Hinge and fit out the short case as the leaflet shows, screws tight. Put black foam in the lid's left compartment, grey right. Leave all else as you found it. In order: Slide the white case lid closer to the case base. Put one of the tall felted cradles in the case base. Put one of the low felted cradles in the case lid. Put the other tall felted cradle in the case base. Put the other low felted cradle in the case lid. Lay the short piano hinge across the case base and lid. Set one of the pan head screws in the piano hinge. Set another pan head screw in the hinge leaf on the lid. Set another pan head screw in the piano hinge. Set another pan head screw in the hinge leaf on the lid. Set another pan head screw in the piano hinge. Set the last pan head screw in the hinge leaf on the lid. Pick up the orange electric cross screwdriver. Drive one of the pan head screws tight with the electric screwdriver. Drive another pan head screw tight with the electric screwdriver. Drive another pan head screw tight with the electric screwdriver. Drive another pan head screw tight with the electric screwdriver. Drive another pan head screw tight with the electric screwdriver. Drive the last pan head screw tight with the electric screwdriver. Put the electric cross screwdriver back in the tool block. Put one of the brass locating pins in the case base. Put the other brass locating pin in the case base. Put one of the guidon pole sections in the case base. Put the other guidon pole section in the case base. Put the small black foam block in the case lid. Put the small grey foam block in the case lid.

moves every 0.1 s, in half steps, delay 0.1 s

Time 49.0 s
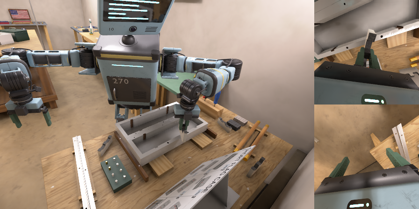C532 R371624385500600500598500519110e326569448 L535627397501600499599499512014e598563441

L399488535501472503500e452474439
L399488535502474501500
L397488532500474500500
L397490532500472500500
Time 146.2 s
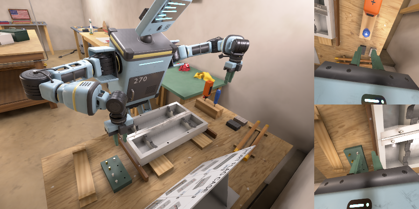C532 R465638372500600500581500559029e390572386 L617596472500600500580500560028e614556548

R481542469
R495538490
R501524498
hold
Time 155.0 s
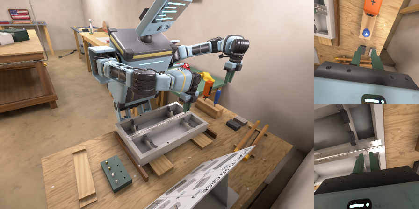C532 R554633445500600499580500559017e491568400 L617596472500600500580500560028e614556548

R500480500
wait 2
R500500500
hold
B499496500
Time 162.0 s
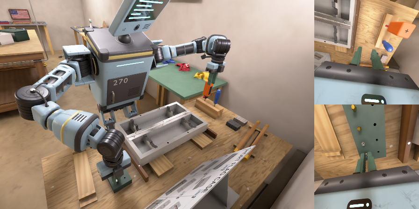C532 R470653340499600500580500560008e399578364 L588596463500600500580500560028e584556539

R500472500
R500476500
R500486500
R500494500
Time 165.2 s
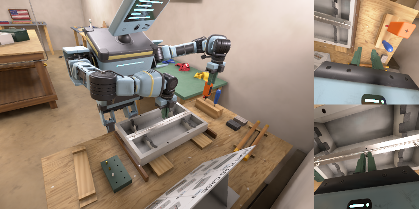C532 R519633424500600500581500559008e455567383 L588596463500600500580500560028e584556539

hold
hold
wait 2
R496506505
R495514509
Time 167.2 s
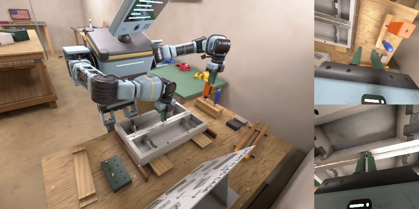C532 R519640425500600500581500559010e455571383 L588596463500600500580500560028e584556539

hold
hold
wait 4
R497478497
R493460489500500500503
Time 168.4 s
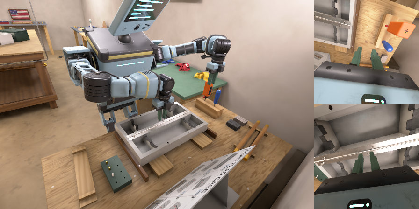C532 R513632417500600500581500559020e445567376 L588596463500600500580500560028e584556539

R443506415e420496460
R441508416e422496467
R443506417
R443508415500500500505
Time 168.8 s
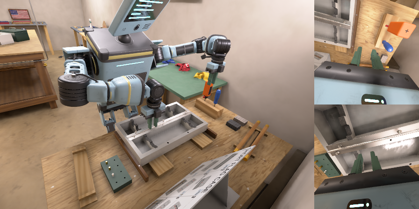C532 R500634398500600500581500559024e427567368 L588596463500600500580500560028e584556539

R443508415
R443508415
R443506417
R443506417
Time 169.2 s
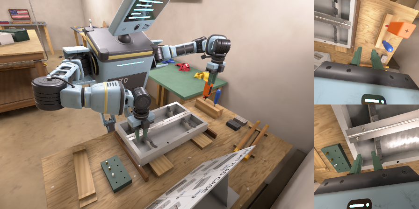C532 R487635379501600500581499559029e410569365 L588596463500600500580500560028e584556539

R443508415499500502500e438500497
R443508415e444498499
R443508415e445502501
R444512419
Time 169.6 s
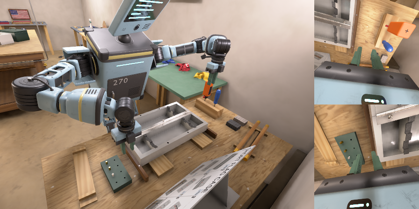C532 R474637361500600500581500559029e397570365 L588596463500600500580500560028e584556539

R453520430
R465534447
R482538471
R495536490
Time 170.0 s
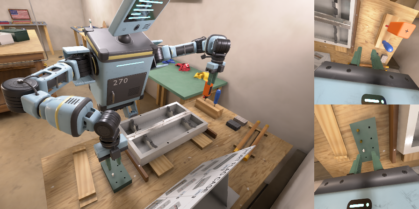C532 R465642347500600500581500559029e391573365 L588596463500600500580500560028e584556539

R501524498
R500510500
hold
hold
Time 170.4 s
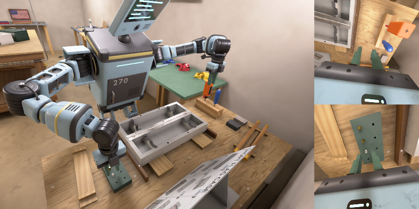C532 R465647347500600500581500559029e392574365 L588596463500600500580500560028e584556539

hold
R499510502500500500492
R497520501500500500488
R498524499
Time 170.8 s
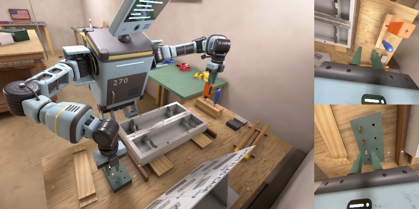C532 R464649347500600500581500559017e392575365 L588596463500600500580500560028e584556539

R501522498
R500518500
R500512500
R500506500
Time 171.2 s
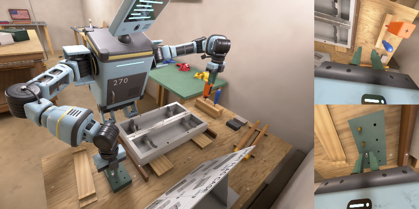C532 R464653347500600500581500559017e392577365 L588596463500600500580500560028e584556539

hold
hold
R500500500500500500483
hold
hold
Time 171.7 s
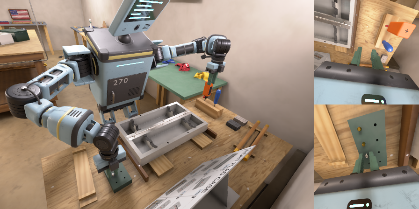C532 R464653347500600500581500559009e392577365 L588596463500600500580500560028e584556539

hold
R500498500
R500486500
R500474500
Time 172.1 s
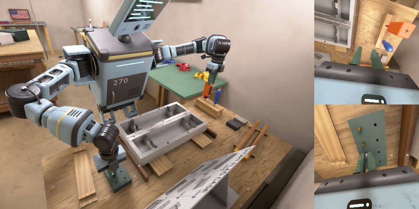C532 R464652347500600500581500559008e392577365 L588596463500600500580500560028e584556539

R500472500
R500478500
R500486500
R500494500
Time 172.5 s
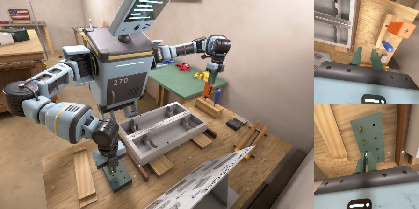C532 R464647347500600500581500559008e391575365 L588596463500600500580500560028e584556539

R500498500
hold
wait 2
R507480511e504484499
R516462522
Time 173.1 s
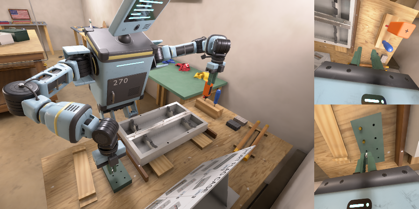C532 R464647347500600500581500559008e391573365 L588596463500600500580500560028e584556539

R533458546
R549466568
R561472578
R562478581
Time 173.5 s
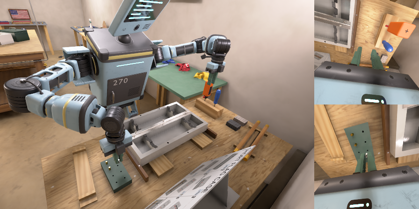C532 R473638358500600500581500559008e399570364 L588596463500600500580500560028e584556539

R562482583e561486501
R562482583e566484504
R562482583e569486507
R562480583e572486512
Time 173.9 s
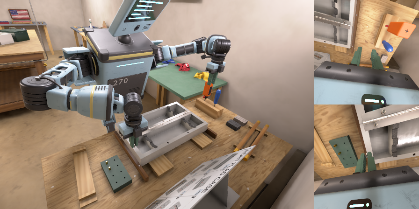C532 R487634376500600500581500559008e413567365 L588596463500600500580500560028e584556539

R562482583
R562480583501498498500
R562484583
R562482581
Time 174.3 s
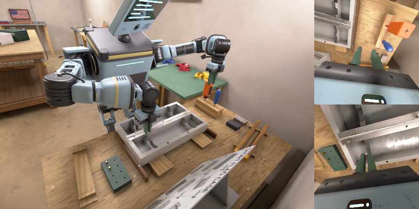C532 R501630395500600500580500560008e430565370 L588596463500600500580500560028e584556539

R562482583
R558486580e576490539
R549500568e564494537
R538516552
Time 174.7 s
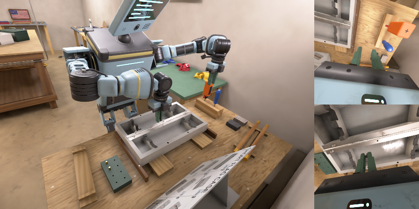C532 R514627412500600500580500560008e447563378 L588596463500600500580500560028e584556539

R521528528
R506536506
R500524500
R500510500
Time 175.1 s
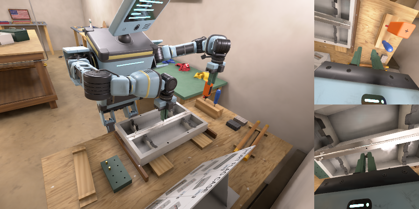C532 R518633417500600500580500560008e451567380 L588596463500600500580500560028e584556539

hold
hold
hold
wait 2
R497506503
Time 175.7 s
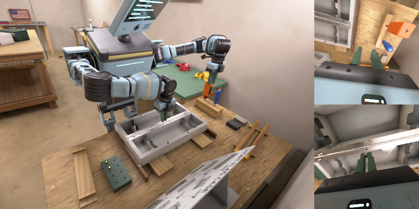C532 R518633417500600500580500560008e451567380 L588596463500600500580500560028e584556539

R496512507
R496516505
R497518503
R499516502
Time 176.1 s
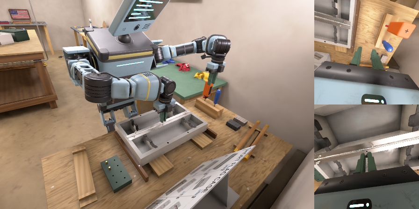C532 R517636418500600500580500560008e451569380 L588596463500600500580500560028e584556539

R500510500
R501506498
R500508500
R500508500
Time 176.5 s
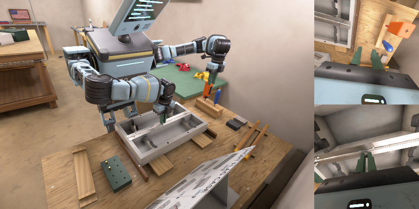C532 R517638418500600500580500560008e451570380 L588596463500600500580500560028e584556539

R500508500
hold
hold
hold
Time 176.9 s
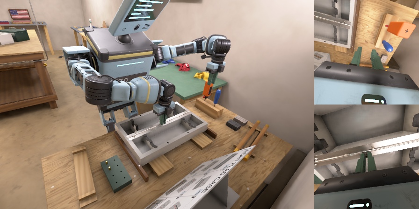C532 R517639418501600500580500560008e451570380 L588596463500600500580500560028e584556539

R500502500
R500502500500500500510
R500502500500500500509
hold
hold
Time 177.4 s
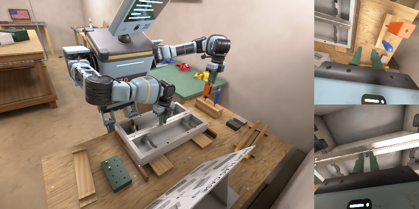C532 R517640418501600500580500560017e451571380 L588596463500600500580500560028e584556539

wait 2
R495478496 L507496523500500500514
R488456492 L515492551500500500528
R467454477 L522488574
R443468461 L527488586500502500525
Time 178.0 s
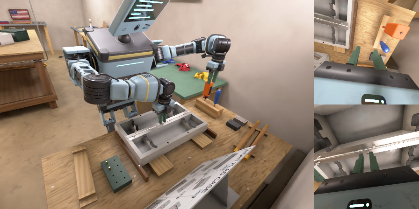C532 R515634417501600500580500560017e447567377 L590595470500600500580500560052e583559547

R427480445 L528490591
R419488438e410486459 L525494586
R415492437e403490463 L522506570
R415494437e402494471 L515520551
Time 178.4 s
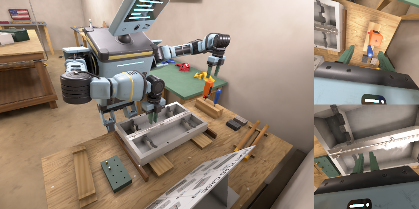C532 R499630405501600500580499560017e427564368 L596593489500600500580500560070e578567561

R418494436e402492479 L509530526501500498500
R418494436e400498485 L502534507
R415494437e398504490 L500522500
R415494437e400506497 L501508498
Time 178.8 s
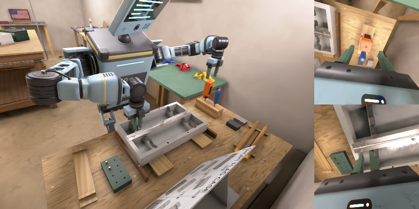C532 R480628391501600500580499560017e404564365 L598599494500600500580500560070e576570564

R415492437e398502505 L501502498
R415492437
R417492438499500502500
R415496437
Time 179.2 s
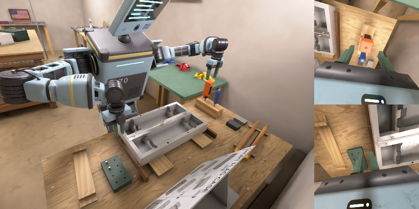C532 R461627377501600500580499560017e382565367 L598600494500600500580500560070e577570564

R415494437
R417492438
R420492441
R429494446e445502528
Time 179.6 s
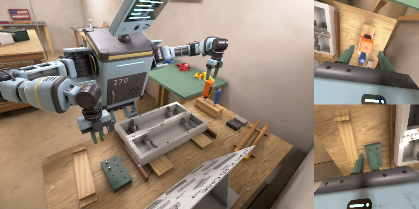C532 R443625364500600500580499560017e364568374 L598600494500600500580500560070e577570564

R444496457
R459496470
R478498484
hold
